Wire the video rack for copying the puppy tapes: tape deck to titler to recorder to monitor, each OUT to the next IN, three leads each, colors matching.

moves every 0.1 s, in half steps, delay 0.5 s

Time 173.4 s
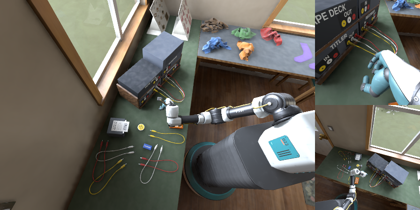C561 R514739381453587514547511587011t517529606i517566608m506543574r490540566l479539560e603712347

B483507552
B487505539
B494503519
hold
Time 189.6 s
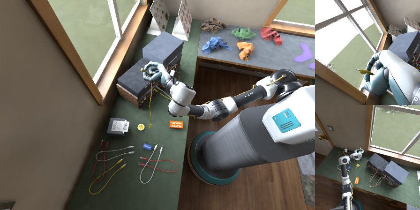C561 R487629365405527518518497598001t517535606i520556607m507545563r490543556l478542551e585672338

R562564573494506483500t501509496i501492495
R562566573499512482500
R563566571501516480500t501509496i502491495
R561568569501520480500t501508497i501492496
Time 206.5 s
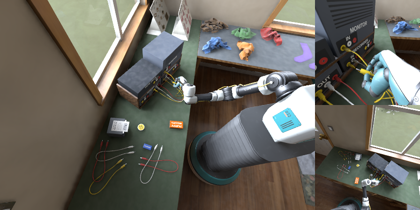C561 R541733430448580530542493591001t517535606i519556608m507545563r490543556l478542550e633713392

R533536594495516489500t501508496i501492495
R506556588486510496500t501507497i501493496
R478564570481502503500t501508496i501492495
R465558548481496507500t502509496i502491495
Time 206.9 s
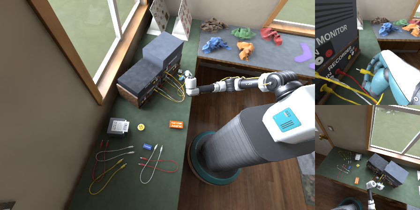C561 R556735449461584539557489581001t517535606i519556608m507545563r490543556l478542550e639707407

R466544527484494510500
R474530514491494509500
R485514506495496505500
R494504499t501508496i501492495
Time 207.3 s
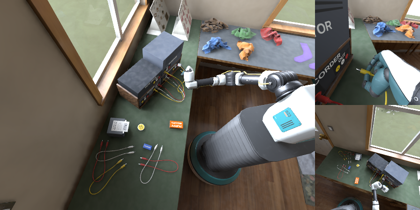C561 R562743467470588538565489576001t517535606i519556608m507545563r490543556l478542550e640700416

Rt500505498i500495497
Rt500504498
Rl500500501
R498496500m500499501
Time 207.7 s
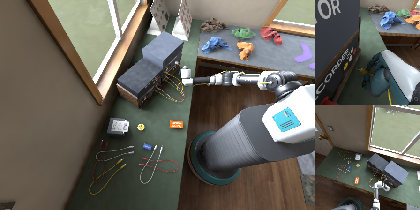C561 R556752472465589529563499578001t518535606i519556608m507545563r490543556l478542550e634699415

R491496505
R484494512500498500500
R482494516
R482492514
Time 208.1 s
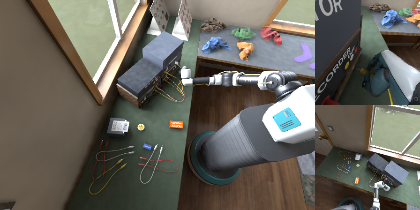C561 R555752472464589528562500578001t517535606i518556608m507545563r490543556l478542550e633699414

R484494510
R487494508
R491496507
R493496505
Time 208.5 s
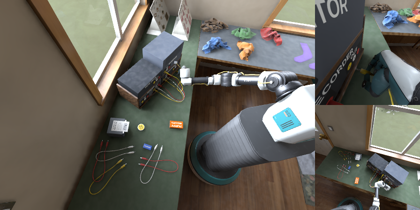C561 R553752474464589528562500579001t517535606i518556608m507545563r490543556l478542551e631699413

hold
hold
hold
R500496500t501506498i501493496m500500501r500499501l501499501
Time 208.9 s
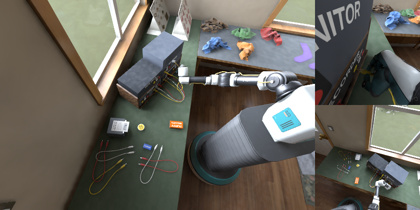C561 R550752477464589528562500579001t517535606i518556608m507545563r490543556l478542551e626698412

R496496501t502511495i502489493
R494494501t502514493i503487491
R490494503500502500500i503486491m500500499r500501499l500501500
R489492505t503517491i504484489l500501499
R487494504502504500500t503519489i504481487
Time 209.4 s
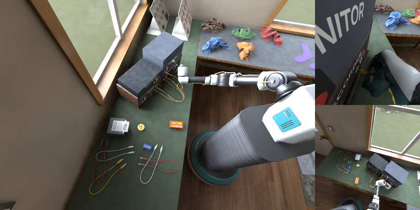C561 R549752477464589528562500579001t517535606i518556608m507545563r490543556l478542551e624698411

R487492504t504522486i505479484
R485492504t505524484i506477481
R485492506500502502500t506526482i507475479
R485494506i507474478
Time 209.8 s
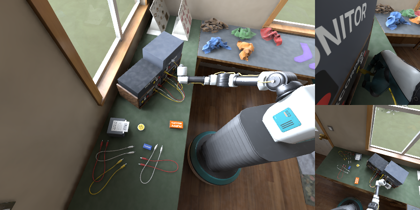C561 R548752478465589528562500578000t517535606i519556608m507544564r490543557l478542552e621697410

R485492504m500501499
R485492504
hold
hold
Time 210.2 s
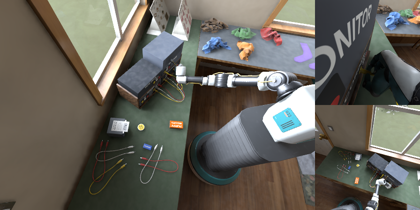C561 R547752479465589529564499577000t516536605i518556608m507544563r490543556l478542551e618697408

R494492503502496500500
R498494500502494500500
R504494499500494500500
R509494495500494502500t506526481
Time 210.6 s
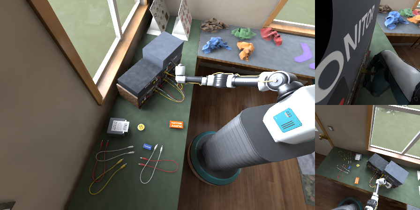C561 R546752479466589529565500576000t516536605i518557608m507545562r490543556l478542551e616696407

hold
R505494497500498500500t504525482i506475480
R505494497
Rt503522485i505478483r499500499l500500499
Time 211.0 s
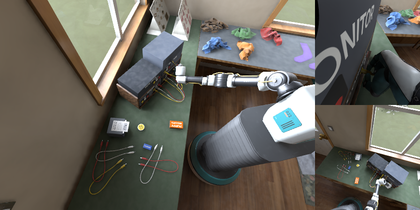C561 R546752479465589529563499578000t516536605i518557608m507545562r490543556l478542551e617696408

Rt502518488i504481486m500500499r499501498l500501499
Ri504481487r500501499l500500499
Rt503519487i504480485
Rt503522485i505478483m500500501l501500501
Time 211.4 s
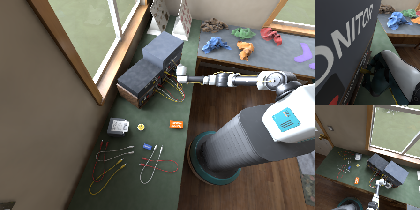C561 R547752479464589528561500579000t517536606i518557608m507545562r490543556l478542551e621697410

Rt502515491i503484490m500500501
Rt501504498i501496498m499500500l500501500
Rt500498500i500501500m500500499l500500499
Rt500496500i500504500
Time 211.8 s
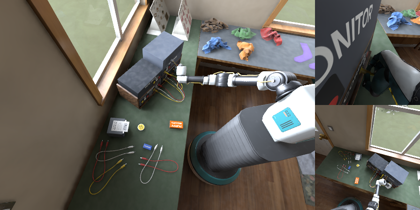C561 R547752479464589528561500579000t517536606i519557609m507545562r490544555l478542550e621697410

Rt500494500i499507499m500500501r500499501l500499501
Rt500491500i499509499m500498506r500496503l501498504
Rt500495500i499506499m500498508r500496505l501497505
Rt500499500i499502499m500500507r500499505l501499504
Ri500499500m500500506r500500504l500499502
Ri500499500m500500505r500500502l500500502
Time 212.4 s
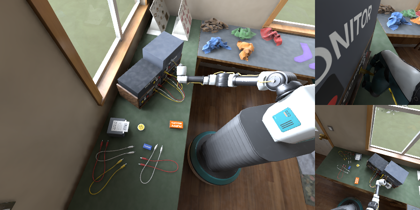C561 R547752479464589528561500579003t517534606i519559609m507545561r490544555l478543550e621697410

R502494498r500500502
R502492498r500500502l500500502
R505488497r500500502
R509478491r500500502l500500502
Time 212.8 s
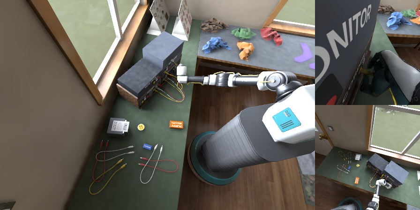C561 R547752479464589528561500579013t517527606i517566608m507544569r490540560l478540554e621697410

R516466486r500500502
R530448476r500500502
R538440459500494500500l501500501
R532442432499484496500
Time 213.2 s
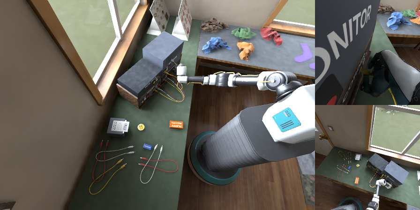C561 R547752479464589528561500579011t517528606i517566608m507544574r490541563l478540557e621697410

R517456409497474494500
R502472397497466492500
R494482396497462492500
R490488398497462490500
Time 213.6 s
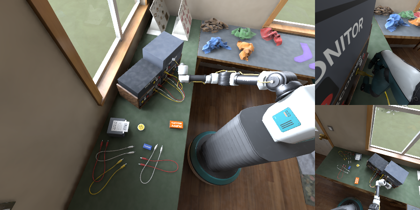C561 R551745476464589528561500579011t517528606i517566608m507544574r490540566l478540559e632696417

R490488400497462492500
R492490400497460492500
R496490398497460494500
R502492397497460494500
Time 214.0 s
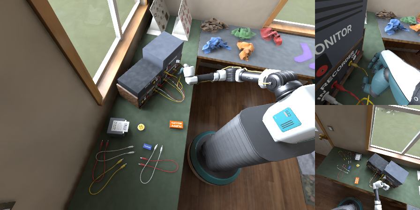C561 R554738462463590522549499587011t517528606i517566608m507544574r490540566l479540559e640695422

R506496398497462495500
R511500396495462495500
R512504401493464495500
R513504411493468495500
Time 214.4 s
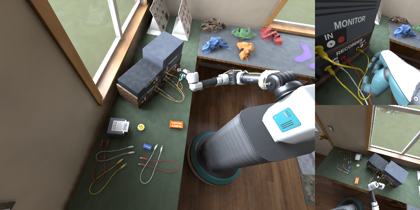C561 R552736442464593512526498597011t517528606i517566608m507544574r490540566l479540559e643700418

R510502429495474495500
R505498448496480497500
R503496464498486500500
hold
